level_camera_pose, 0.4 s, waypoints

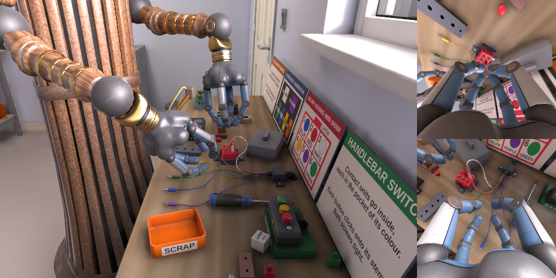R -21 369 676, 61 70 37, -7 51 -86, 36, tips 0 -28 178, 28 0 179, 0 28 179, -28 0 179. L 58 340 845, 10 94 -32, 27 29 92, 18, tips 0 18 179, 19 0 179, 0 -19 179, -19 0 179. Base. Camera 1275, -1 43 90, 100 1 0
R495592419561570537493551414036t500500500i500500500m500500500r500500500 L514585461510594468527529592018t500500500i500500500m500500500r500500500 B500500500

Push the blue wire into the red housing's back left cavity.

R482595414564576509455546423036i500499499 L517578456503599483486517598018t500501500m501500500
